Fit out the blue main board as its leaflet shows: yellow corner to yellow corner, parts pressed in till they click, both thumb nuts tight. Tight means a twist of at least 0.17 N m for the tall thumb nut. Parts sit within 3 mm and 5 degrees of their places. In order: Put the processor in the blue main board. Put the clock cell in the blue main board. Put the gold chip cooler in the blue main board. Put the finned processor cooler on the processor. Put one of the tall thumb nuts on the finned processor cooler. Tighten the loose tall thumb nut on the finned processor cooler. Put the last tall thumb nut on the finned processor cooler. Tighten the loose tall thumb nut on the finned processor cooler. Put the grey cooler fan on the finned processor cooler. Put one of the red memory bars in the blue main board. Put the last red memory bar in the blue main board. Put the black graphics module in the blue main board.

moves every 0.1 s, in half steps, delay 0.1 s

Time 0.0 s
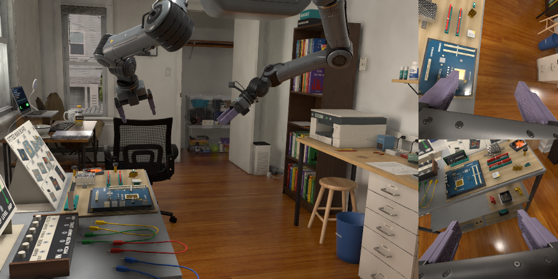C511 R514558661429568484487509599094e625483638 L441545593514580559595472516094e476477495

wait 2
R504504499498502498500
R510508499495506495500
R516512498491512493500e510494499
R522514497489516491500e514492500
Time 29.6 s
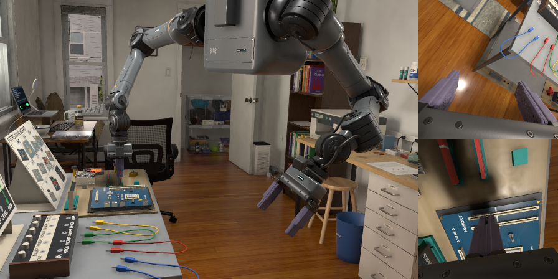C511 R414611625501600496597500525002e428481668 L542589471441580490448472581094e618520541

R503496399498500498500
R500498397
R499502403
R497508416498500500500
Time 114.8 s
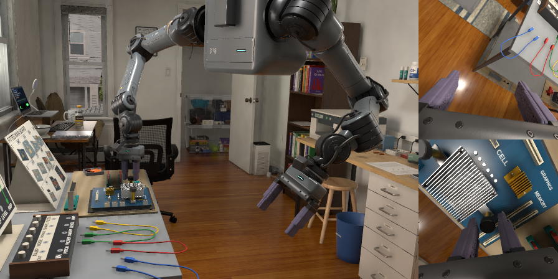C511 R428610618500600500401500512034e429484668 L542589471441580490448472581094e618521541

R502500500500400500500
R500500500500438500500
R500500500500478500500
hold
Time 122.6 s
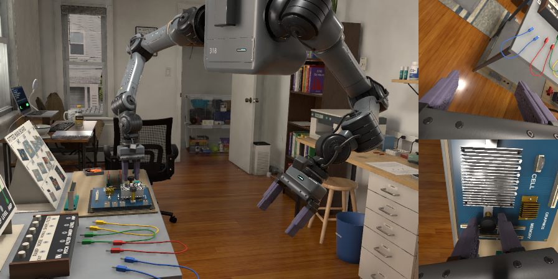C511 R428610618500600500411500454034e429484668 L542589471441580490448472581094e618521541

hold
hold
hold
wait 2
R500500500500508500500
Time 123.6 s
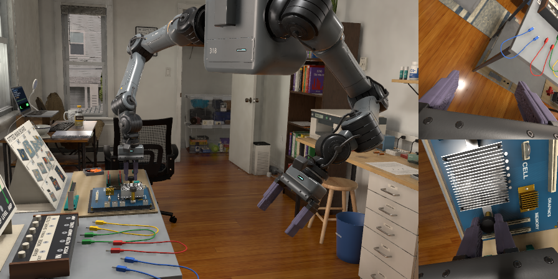C511 R428610618500600500401500488024e429484668 L542589471441580490448472581094e618521541

R498500500500608500500
R498500500500610500500
R498500502500610500500
R498500502500608500500
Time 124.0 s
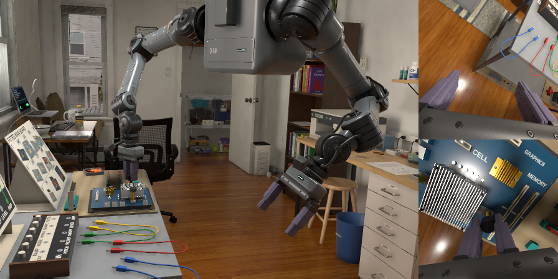C511 R428611618500600500424500565024e430484669 L542589471441580490448472581094e618521541

R498500502500608500500
R498500502500608500500
R498500502500608500500
R498500502500608500500
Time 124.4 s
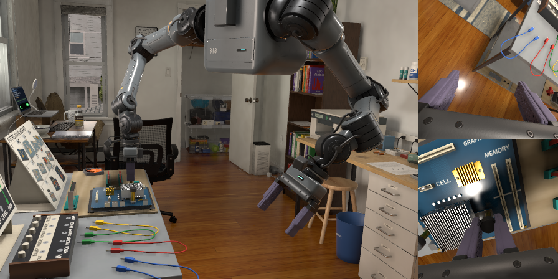C511 R428611618500600500497500600024e430485669 L542589470441580490448472581094e618521541

R499500504500608500500e496496497
R501500504500608500500
R501500504500608500500
R501500504500610500500
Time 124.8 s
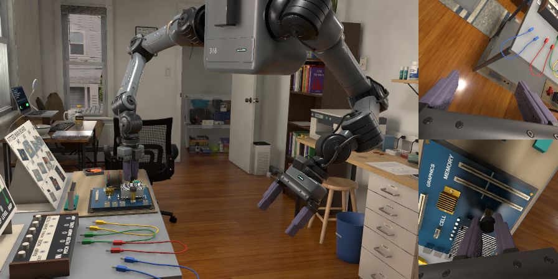C511 R428611618500600500572500570024e430484669 L542589470441580490448472581094e618521541

R500500502500608500500
R500500502500608500500
R500500502500608500500
R502500502500608500500
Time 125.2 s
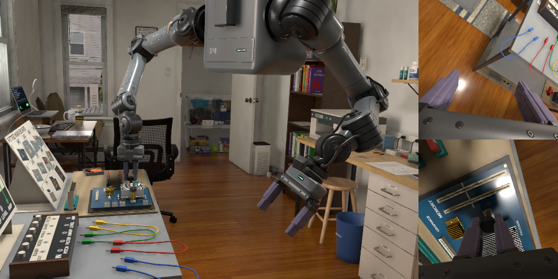C511 R428611618500600500600500494024e430485669 L542589471441580490448472581094e618521541

R502500502500608500500
R502500502500610500500
R502500502500608500500
R502500500500608500500
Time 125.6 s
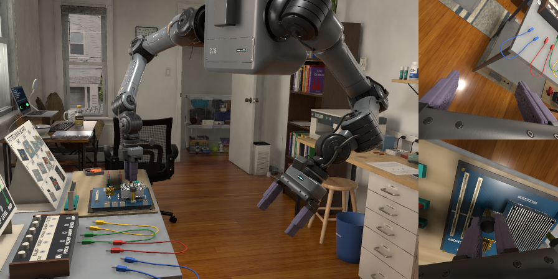C511 R428611618500600500554500416024e431485669 L542589470441580490448472581094e618521541

R502500500500608500500
R502500500498600500500
R502500500498562500500
R502500500500522500500
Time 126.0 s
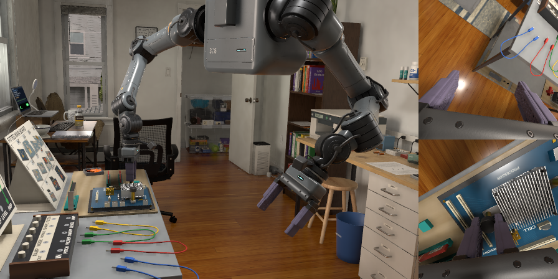C511 R428611618500600500487500401024e431486670 L542589471441580490448472581094e618521541

hold
hold
R502500500500498500510
hold
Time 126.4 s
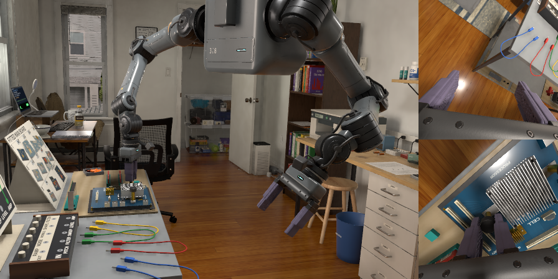C511 R428611618500600500477500403024e431486670 L542589471441580490448472581094e618521541

hold
hold
hold
R498500500
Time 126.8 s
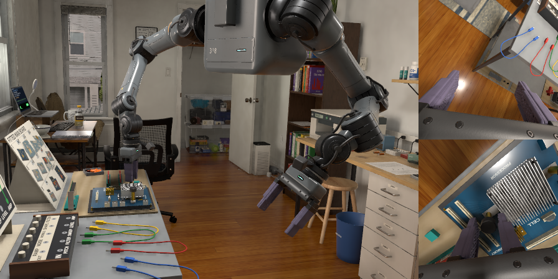C511 R428611618500600500478500403034e431486670 L542589471441580490448472581094e618521541

R498500500500492500500
R498500500500454500500
R500500500500414500500
R500500502500396500500
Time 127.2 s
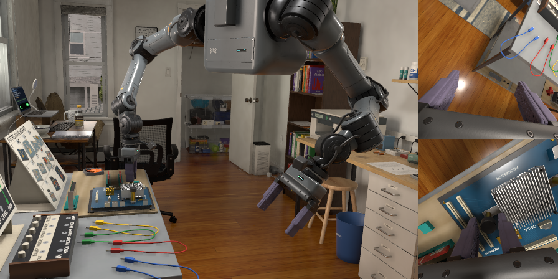C511 R428611618500600500502500400034e431486670 L542589471441580490448472581094e618521541

R500500502500392500500
R500500500500392500500
R500500500500392500500
R500500500500392500500
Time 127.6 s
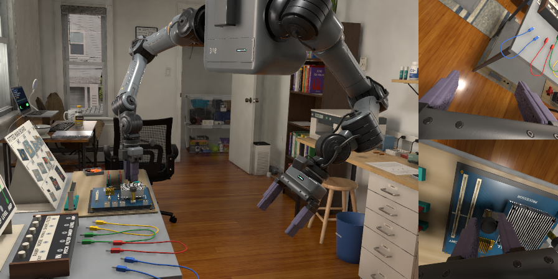C511 R428611618500600500575500434034e431485670 L542589471441580490448472581094e618521541

R498500500500392500500
R498500500500392500500e494494497
R500500500500392500500
R498498500500392500500
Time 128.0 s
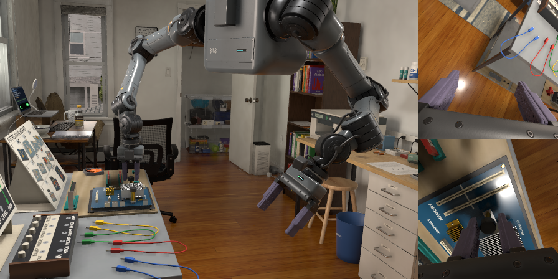C511 R428611618500600500599500511034e430485669 L542589471441580490448472581094e618521541

R500500502500392500500
R500500500500392500500
R500500500500392500500
R500500498500392500500
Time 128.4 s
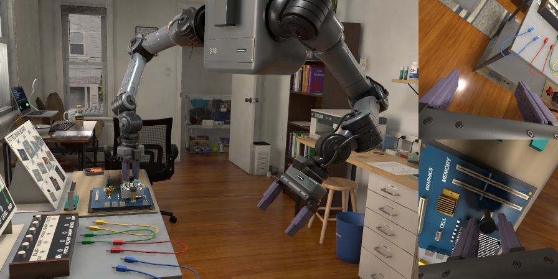C511 R428611618500600500559500581034e430485669 L542589471441580490448472581094e618521541

R500500500500392500500
R500500500500392500500
R500500500500392500500
R500500498500392500500
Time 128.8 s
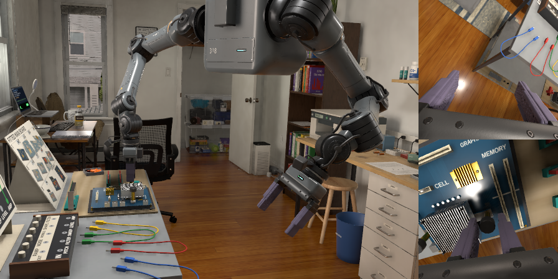C511 R428611618500600500480500598034e430484669 L542589471441580490448472581094e618521541

R500500498500392500500
R500500498500392500500
R500500500500392500500
R500500500500390500500
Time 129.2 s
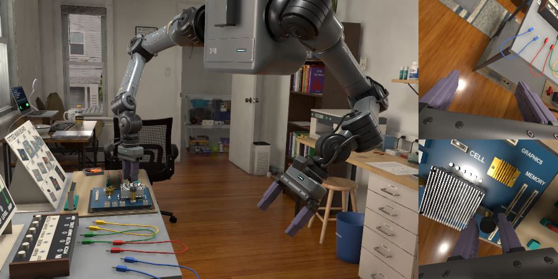C511 R428611618500600500414500551034e430485669 L542589471441580490448472581094e618521541

R500500500500392500500
R502500500500392500500
R502500500500398500500
R500500500500438500500
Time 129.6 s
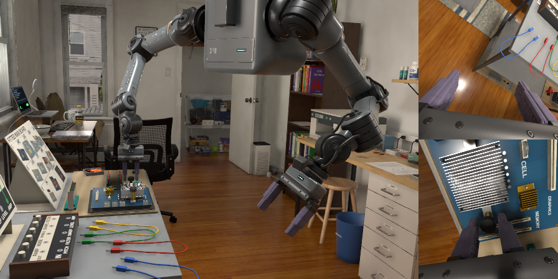C511 R428611618500600500404500471034e429484668 L542589471441580490448472581094e618521541

hold
hold
R500500500500500500500
hold
R500500500500500500467
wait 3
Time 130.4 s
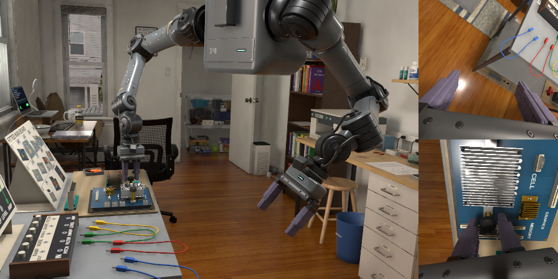C511 R428611618500600500411500454034e429484668 L542589471441580490448472581094e618521541

hold
hold
R500500500500508500500e496496497
R500500500500546500500
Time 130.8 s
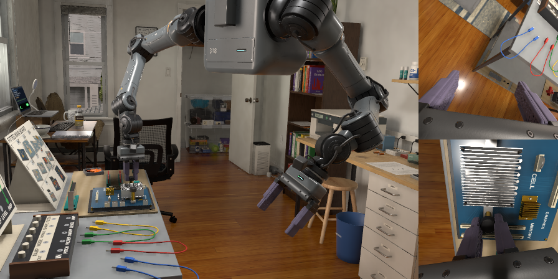C511 R428611618500600500411500455024e429484668 L542589471441580490448472581094e618521541

R500500500500586500500
R498500500500604500500
R498500500500608500500
R498500500500608500500
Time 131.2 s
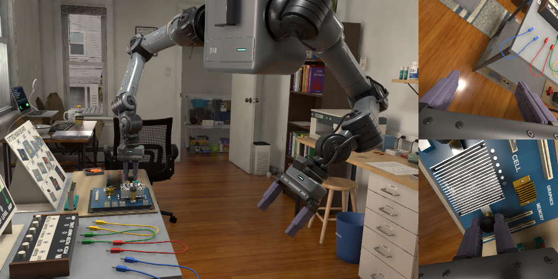C511 R428611618500600500402500519024e429484668 L542589471441580490448472581094e618521541

R498500500500608500500
R498500500500610500500
R498500502500608500500
R498500502500608500500
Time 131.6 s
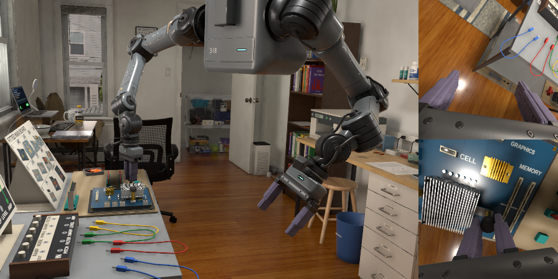C511 R428611618500600500448500585024e430485669 L542589471441580490448472581094e618521541

R498500502500608500500
R498500502500608500500
R498500502500608500500
R498500502500608500500
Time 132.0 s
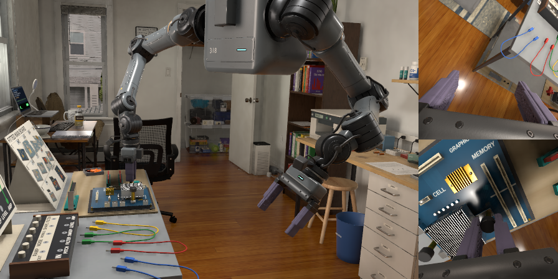C511 R428611618500600500518500598024e430485669 L542589470441580490448472581094e618521541

R499500504500608500500
R501500504500608500500e496496497
R501500504500608500500
R501500504500608500500
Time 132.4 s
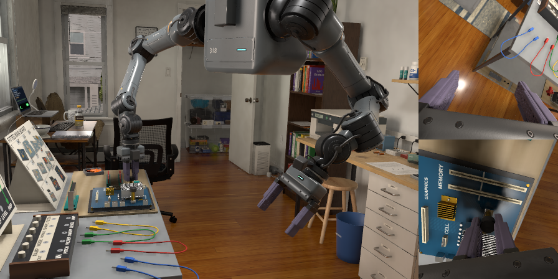C511 R428611618500600500584500554024e430485669 L542589470441580490448472581094e618521541

R500500502500610500500
R500500502500610500500
R502500502500608500500
R502500502500608500500
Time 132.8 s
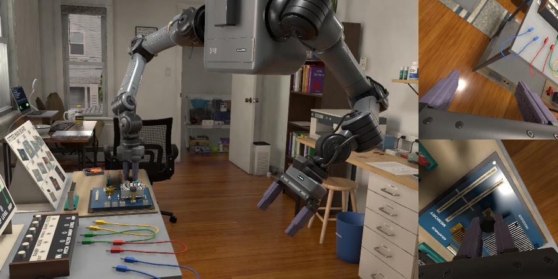C511 R428611618500600500596500473024e430485669 L542589471441580490448472581094e618521541

R502500502500608500500
R502500502500608500500
R502500502500608500500
R502500500500608500500
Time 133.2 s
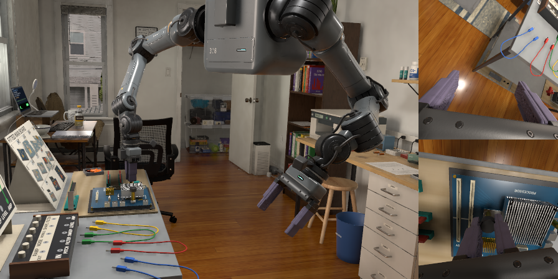C511 R428611618500600500545500411024e431485669 L542589470441580490448472581094e618521541

R502500500500600500500
R502500500500562500500
hold
hold
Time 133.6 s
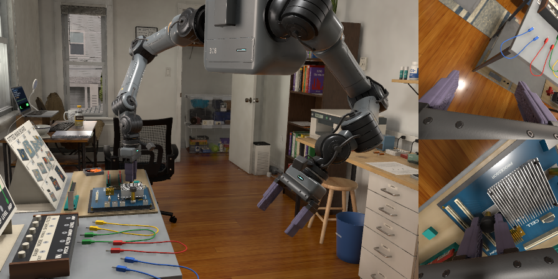C511 R428611618500600500479500402024e431486670 L542589471441580490448472581094e618521541

hold
R502500500500500498510
hold
R502500500500500500500
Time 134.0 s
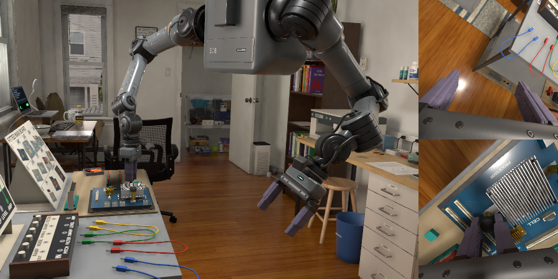C511 R428611618500600500477500403024e431486670 L542589471441580490448472581094e618521541

hold
hold
hold
R498500500500476500500
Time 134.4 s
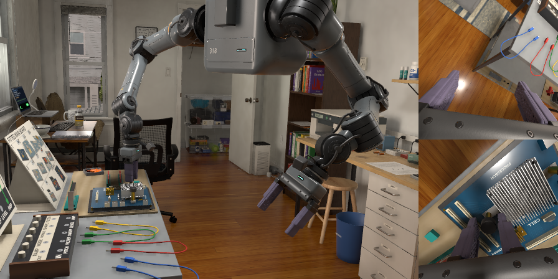C511 R428611618500600500477500403034e431486670 L542589471441580490448472581094e618521541

R498500500500432500500
R500500500500402500500
R500500502500392500500
R500500502500392500500
